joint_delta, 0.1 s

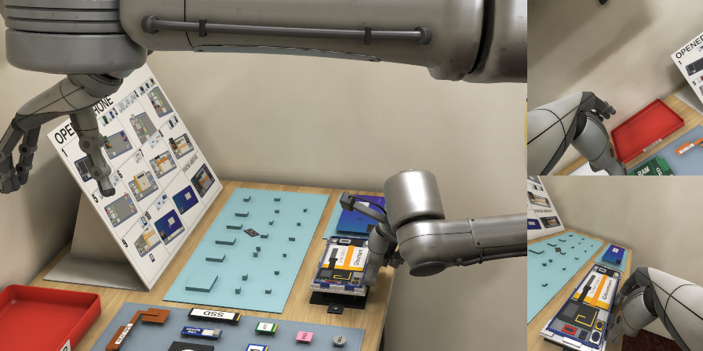R joints -25 13 -24 116 -37 -90 121, 326 -359 28, 31 -2 -95, -9 -100 0, 6, tips 17 34 123, 18 67 124, 6 46 79, -11 43 71. L joints 89 32 -83 85 -123 70 -101, 673 -26 310, 0 0 -100, -100 0 0, 104, tips 9 10 133, 25 -112 135, 6 -113 135, -11 -113 131. Torso joints 882. Base. Camera 194 876 736, 22 -89 -39, -97 -23 -2

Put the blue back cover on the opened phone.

R495499499502497502501500t500500500i500500500m500500500r500500500 B500500500
